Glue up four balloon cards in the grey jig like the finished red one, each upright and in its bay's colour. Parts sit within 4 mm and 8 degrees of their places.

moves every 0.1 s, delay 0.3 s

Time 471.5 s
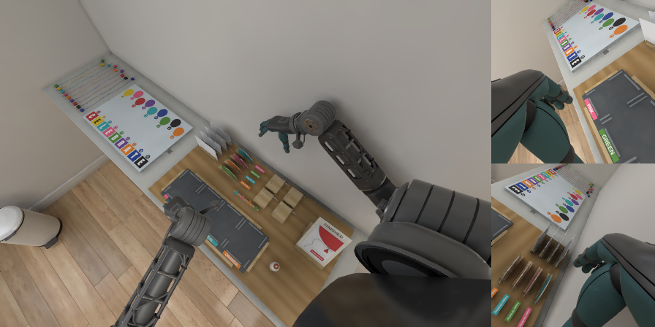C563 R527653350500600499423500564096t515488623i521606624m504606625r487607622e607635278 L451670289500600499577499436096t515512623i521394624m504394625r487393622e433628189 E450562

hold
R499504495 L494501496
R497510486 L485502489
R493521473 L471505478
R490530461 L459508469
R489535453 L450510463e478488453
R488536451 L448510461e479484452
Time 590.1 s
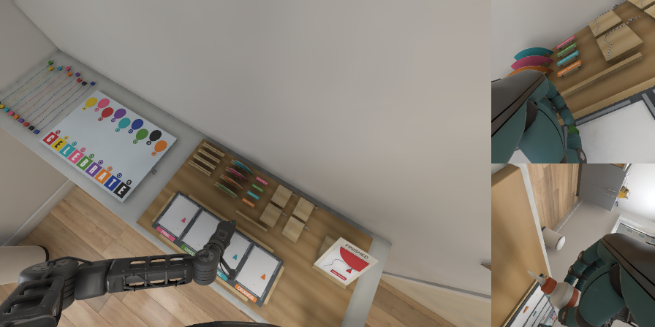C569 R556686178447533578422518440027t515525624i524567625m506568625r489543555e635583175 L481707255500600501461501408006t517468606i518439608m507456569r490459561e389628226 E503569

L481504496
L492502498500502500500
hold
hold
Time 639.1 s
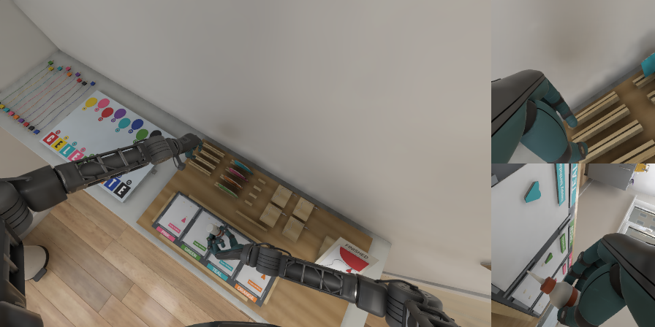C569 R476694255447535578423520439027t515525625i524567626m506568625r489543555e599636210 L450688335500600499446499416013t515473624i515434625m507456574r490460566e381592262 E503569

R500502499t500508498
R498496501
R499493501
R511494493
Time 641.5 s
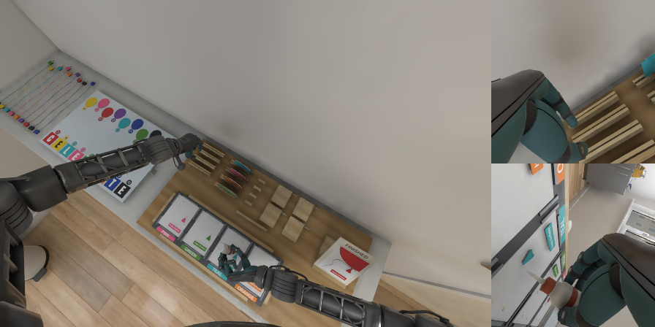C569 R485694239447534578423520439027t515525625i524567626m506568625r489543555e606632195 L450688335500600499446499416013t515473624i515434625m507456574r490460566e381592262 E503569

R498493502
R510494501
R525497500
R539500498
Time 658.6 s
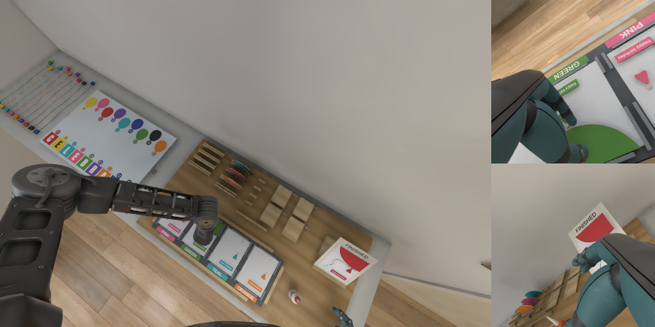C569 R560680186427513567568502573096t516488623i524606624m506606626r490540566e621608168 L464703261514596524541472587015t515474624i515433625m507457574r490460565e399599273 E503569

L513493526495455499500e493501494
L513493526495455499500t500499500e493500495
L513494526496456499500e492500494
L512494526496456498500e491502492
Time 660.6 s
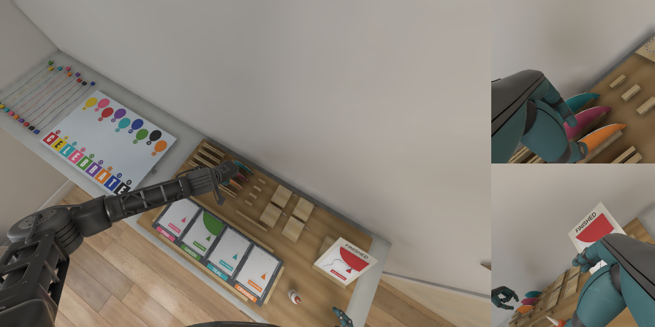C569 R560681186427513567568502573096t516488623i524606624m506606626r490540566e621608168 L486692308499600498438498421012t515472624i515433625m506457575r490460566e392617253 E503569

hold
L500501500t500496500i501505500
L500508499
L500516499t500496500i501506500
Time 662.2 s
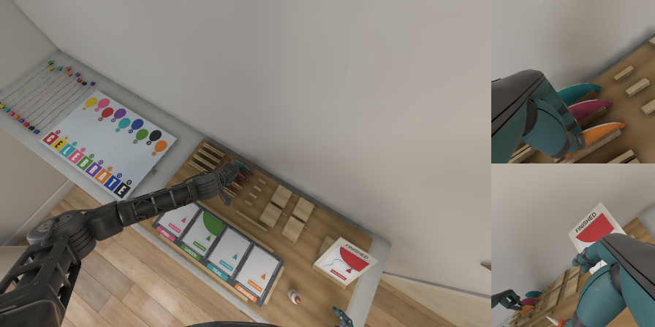C569 R560681186427513567568502573096t516488623i524606624m506606626r490540566e621608168 L487700309499600499445499416000t515464625i517450625m506457573r490460565e396621251 E503569

Li500504499m500500497r500499498
hold
L500499500
L501489499500501500500
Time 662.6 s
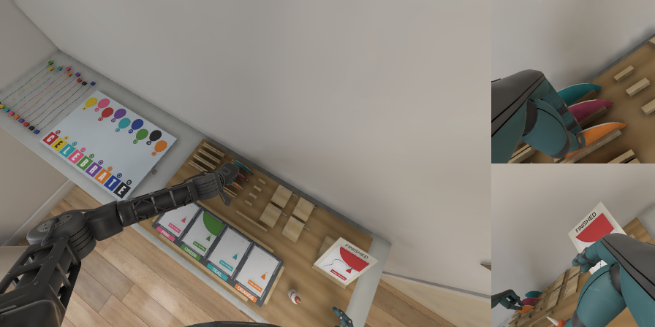C569 R560681186427513567568502573096t516488623i524606624m506606626r490540566e621608168 L487700309499600499445499416000t515463624i517449626m506457569r490459561e396621251 E503569

L501477498500503501500
L505472488499514504500
L511475476497526508500
L515485467497535511500
L516495464497538512500
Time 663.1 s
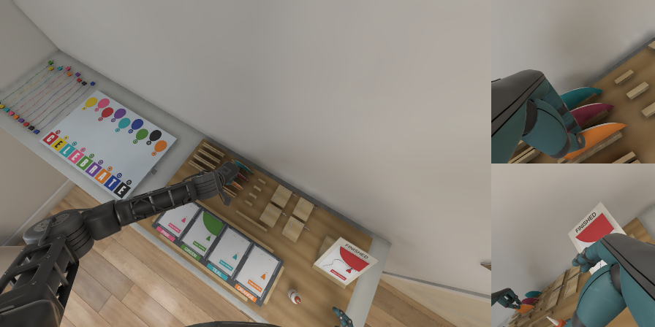C569 R560681186427513567568502573096t516488623i524606624m506606626r490540566e621608168 L487696308499600499444499417000t515463624i517449626m506457568r490459561e394620252 E503569

L516503462497539513500
L517504463497539513500
L516505462497539513500e525491525
L516505462496539512500
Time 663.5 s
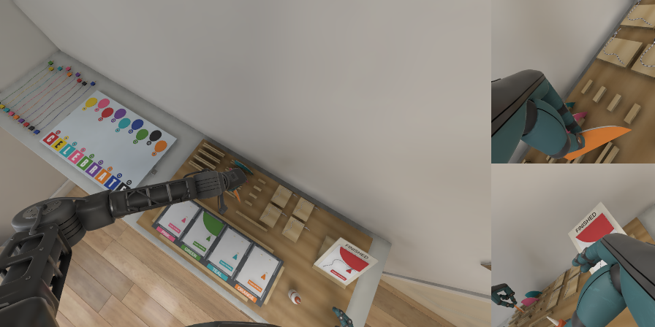C569 R560681186427513567568502573096t516488623i524606624m506606626r490540566e621608168 L491689297485599500415487449000t515463624i517449626m506457568r490459561e394613259 E503569

L515505462497539512500
L516504461498539512500
L515505460501539512500
L514505460503539510500
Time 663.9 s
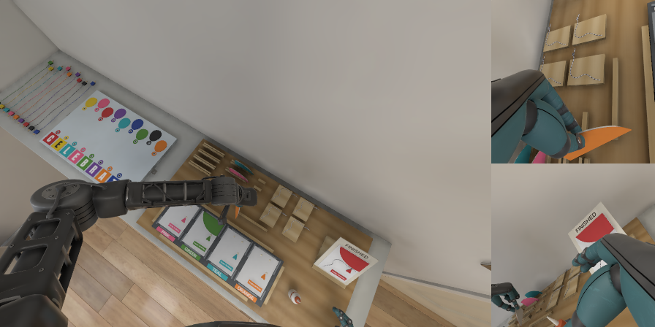C569 R560681186427513567568502573096t516488623i524606624m506606626r490540566e621608168 L497691282469595509405469500000t515463624i517449626m506457568r490459561e404609269 E503569

L513505459506539508500
L513505459509539506500e538500508
L512505459511539505500
L511505460512539504500e531512495
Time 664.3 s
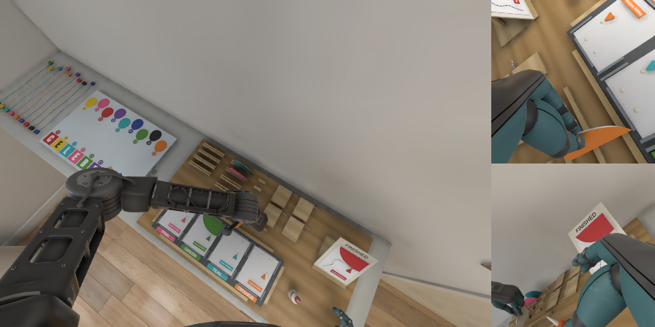C569 R560681186427513567568502573096t516488623i524606624m506606626r490540566e621608168 L502693266465589529425455548000t515463624i517449626m506457568r490459561e418609275 E503569

L510505460512539503500e520528481
L510506460512539503500e511537471
L510506462512539503500e507537467
L510505463513538503500e505534465
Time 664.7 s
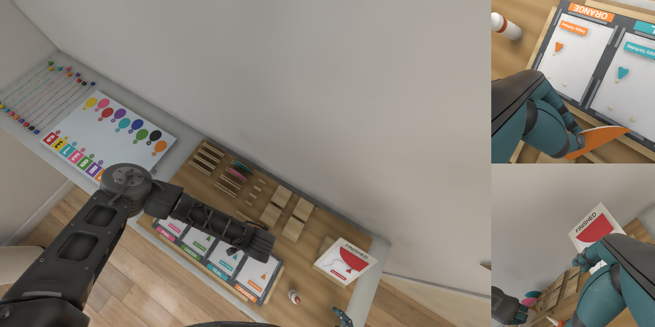C569 R560681186427513567568502573096t516488623i524606624m506606626r490540566e621608168 L508694251482580557464441572000t515463624i517449626m506457568r490459561e433611276 E503569

L509506465512537503500e503529467
L508506467511534502500e501524470
L506508476509526502500e499518475
L504508484506518501500e497513481
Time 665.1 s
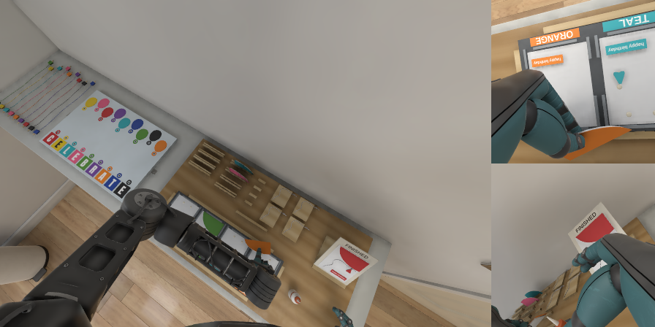C569 R560681186427513567568502573096t516488623i524606624m506606626r490540566e621608168 L513696236515569570507428569000t515463624i517449626m506457568r490459561e437625263 E503569

L502506493503509501500e497507489
L500503498
hold
hold
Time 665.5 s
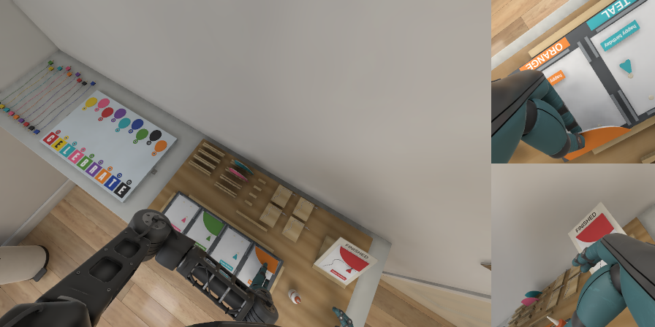C569 R560681186427513567568502573096t516488623i524606624m506606626r490540566e621608168 L517699225541561568533421552000t515463624i517449626m506457568r490459561e437633253 E503569

L501503501498499499500e496502497
L502506502497497498500e492504493
L502507502496496498500e490505491
L502507501497497498500e491504491
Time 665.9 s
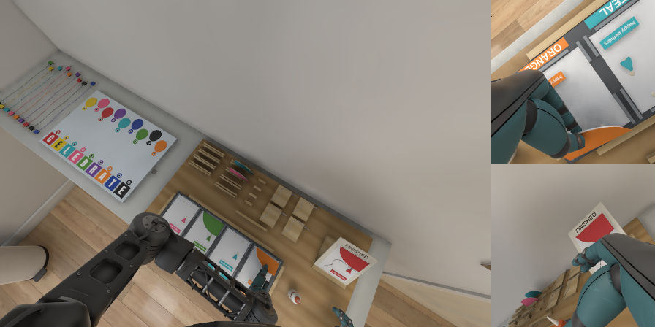C569 R560681186427513567568502573096t516488623i524606624m506606626r490540566e621608168 L517699225542561567535421550000t515463624i517449626m506457568r490459561e436634252 E503569

L501506501498498499500e494503494
L500505501499499499500
hold
hold
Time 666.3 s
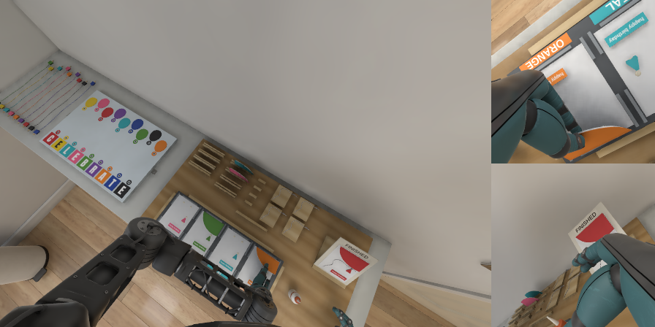C569 R560681186427513567568502573096t516488623i524606624m506606626r490540566e621608168 L518702225541563566530422555000t515463624i517449626m506457568r490459561e433636249 E503569

L500500500
hold
L500500501499500501500t501495499i500503499
L501498503495500503500t500498500i500501500
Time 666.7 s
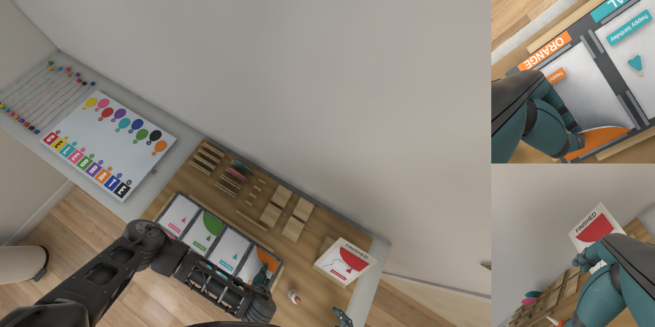C569 R560681186427513567568502573096t516488623i524606624m506606626r490540566e621608168 L518703225541563566529423556000t515463624i517449626m506457568r490459561e432636248 E503569

L503496505490500507500t500501500i500499500
L503497506484500510500t500503500i499497501
L503500506480500512500t500505500i499495500
L503503506479500514500t500516499i498481499m500500503r500501502
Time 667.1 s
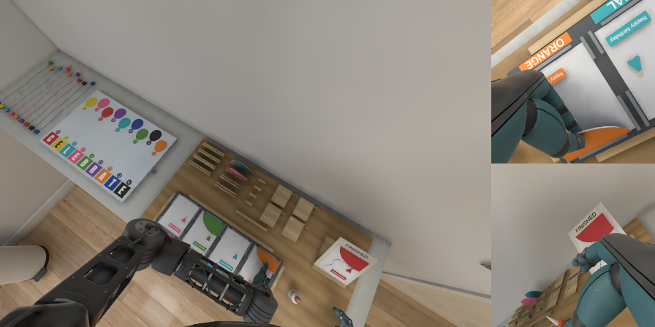C569 R560681186427513567568502573096t516488623i524606624m506606626r490540566e621608168 L518703226538569561533428561000t515463625i516448626m506457568r490459561e433636249 E503569

L503505505479500514500t500512499i499483499m500500504r500501504
L503505503481500512500t500507500i499488500m500500502
L500505501485500509500i500497500m500500502r500500503
L499503498491500506500m500500502
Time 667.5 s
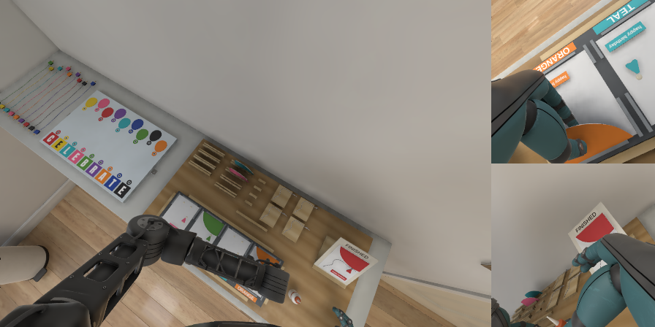C569 R560681186427513567568502573096t516488623i524606624m506606626r490540566e621608168 L518704227525587542543451576012t515474624i515436626m506457570r490459562e436635251 E503569

L498501496495500503500m500500502
L498496496m500500502
L498492499
hold
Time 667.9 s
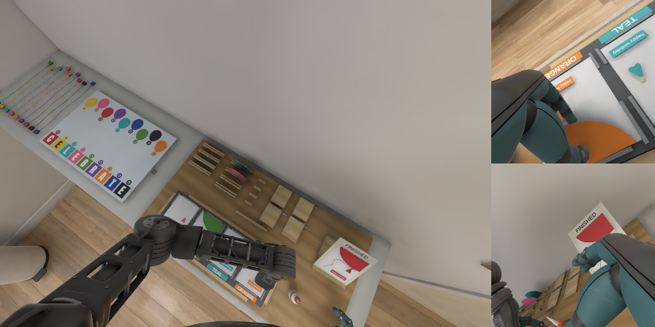C569 R560681186427513567568502573096t516488623i524606624m506606626r490540566e621608168 L518706227514596525547471583019t515477625i515430625m506457573r490460566e441635251 E503569

hold
L500500500
hold
L500499501500499500500t500496500i500504500
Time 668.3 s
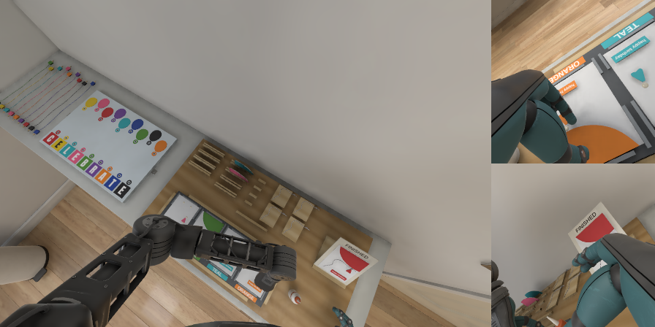C569 R560681186427513567568502573096t516488623i524606624m506606626r490540566e621608168 L517704226514596524547472584019t515477625i515430625m506457574r490460566e441634251 E503569

L499496506499494500500t500495499i500504499m500499499r500500499
L497493513499487500500t500497500i500503500m500499500r500500501
L494493524498477500500t500497499i500503499m500500499r500500499
L492494533497469499500t500499500i500501500m500500501r500500501
L491496539496464499500t500497500i500502500m500500499r500500499
L490496540497463499500t500502501i500498501m500500501r500500501
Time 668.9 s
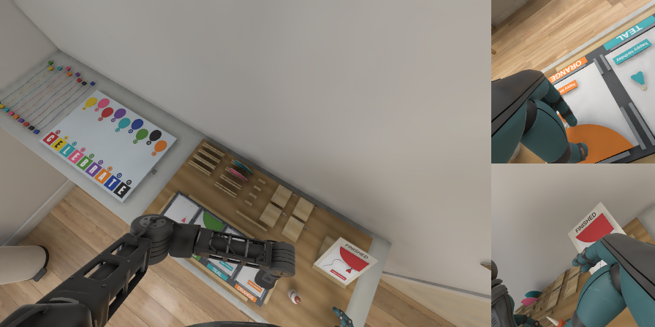C569 R560681186427513567568502573096t516488623i524606624m506606626r490540566e621608168 L517702229512596524540473588014t515473624i515433625m507456574r490460566e439634251 E503569

L491496539497463499500t500497500i500503500m500500499r500500499
L490496539497463499500t500501500i499500500m500500501r500500501
L490497540496463499500t500501500
L490497539496463499500i500499500
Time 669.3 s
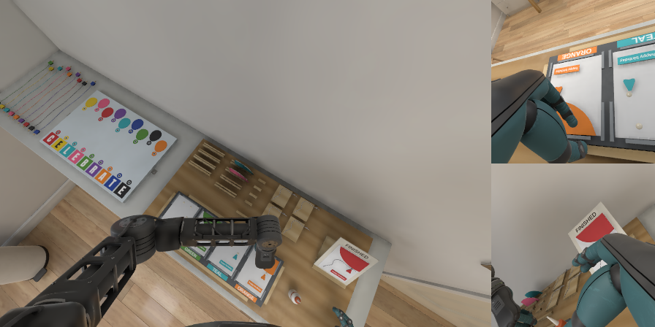C569 R560681186427513567568502573096t516488623i524606624m506606626r490540566e621608168 L513700243501597523495477597011t515471624i515434625m507456573r490460566e428634251 E503569

L490497539497463499500
L489497539498463498500
L489497539498463498500
L489496540499463497500
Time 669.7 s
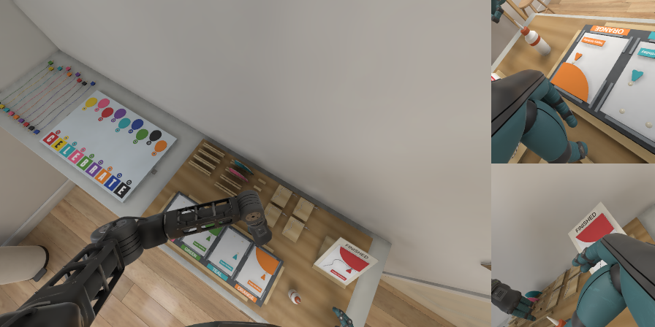C569 R560681186427513567568502573096t516488623i524606624m506606626r490540566e621608168 L509699259492598516446482582012t515472624i515434625m507457574r490460566e419634249 E503569

L489496540500463497500
L488496539500463497500
L488497538500463497500
L489497538501463496500
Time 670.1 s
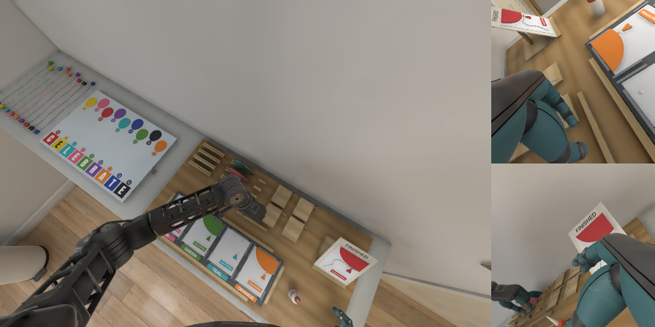C569 R560681186427513567568502573096t516488623i524606624m506606626r490540566e621608168 L505697274488599507411486544012t515472624i515434625m507457574r490460566e412634245 E503569

L488496538502463496500e499507483
L488496538502463496500
L488497537501463496500
L489497537501464497500
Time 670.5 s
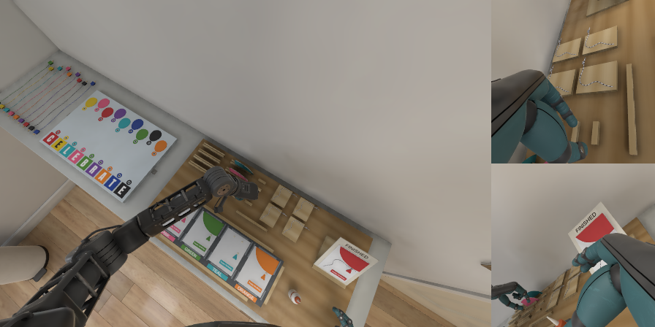C569 R560681186427513567568502573096t516488623i524606624m506606626r490540566e621608168 L501696290490600501401490493012t515472624i515434625m507457574r490460566e409635240 E503569

L489497536501465497500
L491496533502468497500
L492498525501475498500
L495499517501483499500
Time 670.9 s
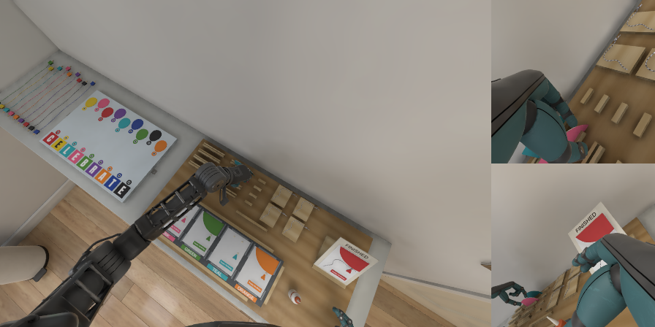C569 R560681186427513567568502573096t516488623i524606624m506606626r490540566e621608168 L495694307496600498420496440012t515472624i515434625m507457574r490460566e413639233 E503569

L498499509501491500500
L500500502500496500500
L500500500
hold
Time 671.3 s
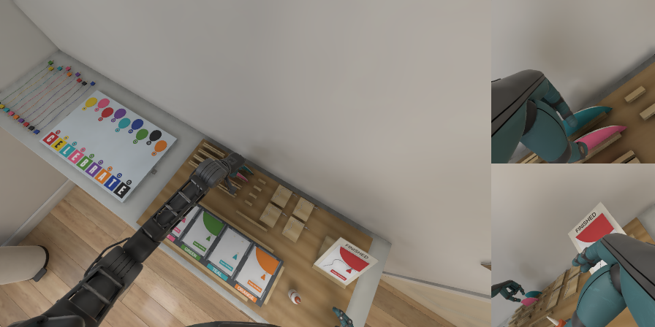C569 R560681186427513567568502573096t516488623i524606624m506606626r490540566e621608168 L493694317500600498442498419012t515472624i515434625m507457574r490460566e418641231 E503569

L500501500t500495500i500504500
L501508500
L501516500t500495500i500504500
L501517499t500495500i500504500
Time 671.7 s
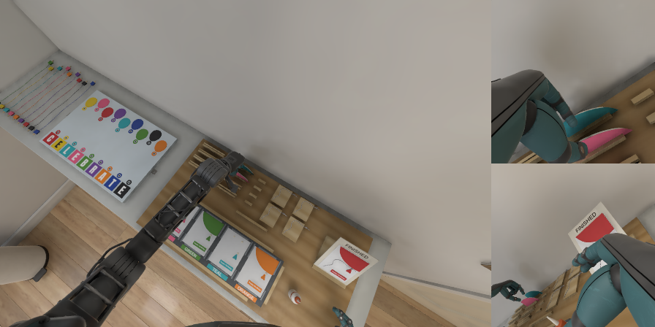C569 R560681186427513567568502573096t516488623i524606624m506606626r490540566e621608168 L493694317500600498445498416012t515472624i515434625m507457574r490460566e419641231 E503569

L500512499t500496500i501504500
L500506500t500495500i501505500
Lt500495500i501505500
Lt500495500i500505500
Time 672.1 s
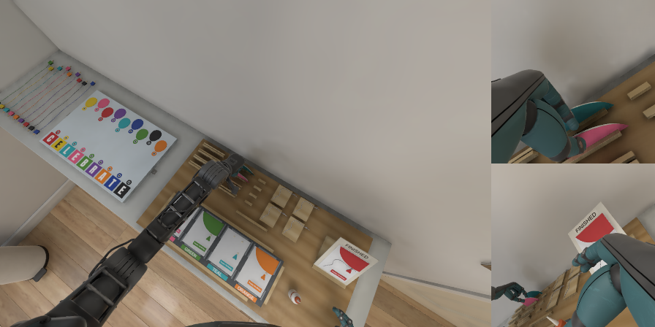C569 R560681186427513567568502573096t516488623i524606624m506606626r490540566e621608168 L493699317500600498445498417003t515466625i515440625m507457574r490460566e420641230 E503569

Lt500495500i500505500
Lt500498500i500502500
Lt500495498i501504498m500500498r500500498
Lm500500497r500500497
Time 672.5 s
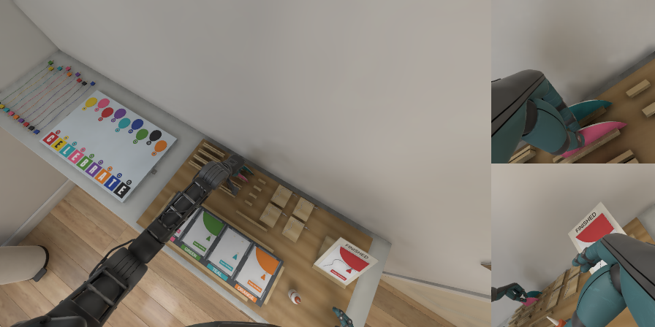C569 R560681186427513567568502573096t516488623i524606624m506606626r490540566e621608168 L493700317500600498445498417000t515461625i516445626m507457574r490460566e420642230 E503569

Lt500493498i501506498m500500497r500500497
Lm500500497r500500497
hold
hold
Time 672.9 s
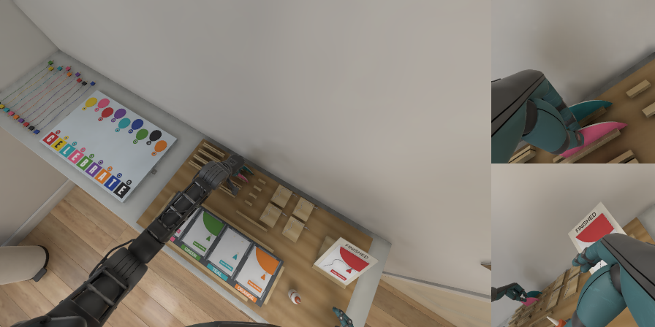C569 R560681186427513567568502573096t516488623i524606624m506606626r490540566e621608168 L493700317500600498445498417000t515459624i516445625m507456572r490460564e420642230 E503569

L497492498500505501500m500500498r500499499
L494486495500512503500
L486486490499524508500
L480491484497535512500
L476495482496541513500
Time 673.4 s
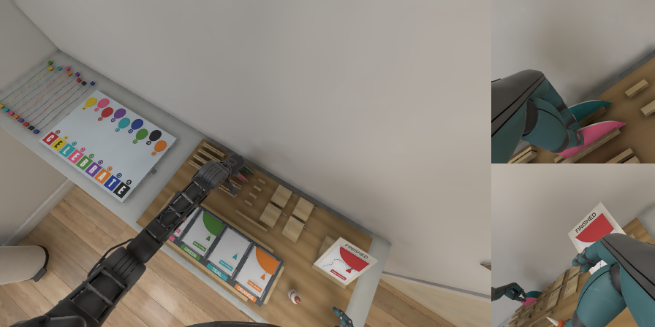C569 R560681186427513567568502573096t516488623i524606624m506606626r490540566e621608168 L492698317499600498441498419000t515459625i516445626m507456569r490459561e419641231 E503569

L475498481496542513500
L476500479496542513500
L476500479497542514500
L475500479497543514500
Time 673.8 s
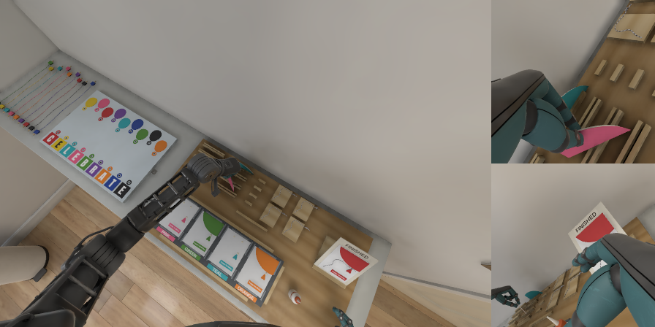C569 R560681186427513567568502573096t516488623i524606624m506606626r490540566e621608168 L484695311482598500412484455000t515459625i516445626m507456568r490459561e407635238 E503569

L475500478497543513500
L474500478499542513500
L474500477502542512500
L472501477505542510500
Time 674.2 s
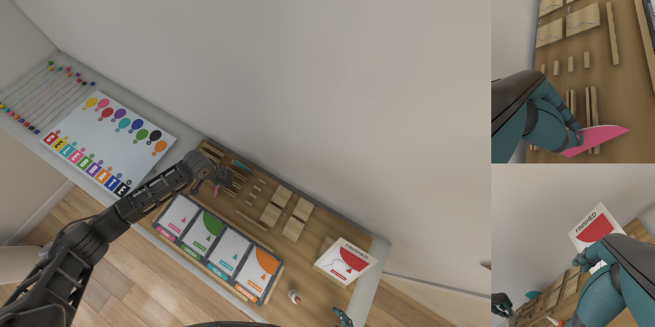C569 R560681186427513567568502573096t516488623i524606624m506606626r490540566e621608168 L473694303467594512407466512000t515459625i516445626m507456568r490459561e400627246 E503569

L472501477508543508500
L471501477510542506500
L471500476512542505500
L470501477513542504500
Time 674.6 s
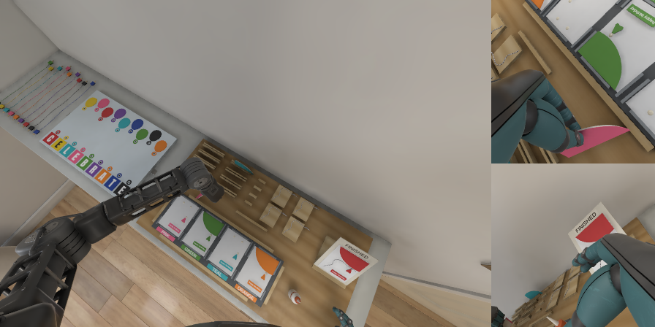C569 R560681186427513567568502573096t516488623i524606624m506606626r490540566e621608168 L462694295468587537435451559000t515459625i516445626m507456568r490459561e392621247 E503569

L470501478513542503500
L469501479513542503500t502495498
L469501479513541503500
L471504480512540503500
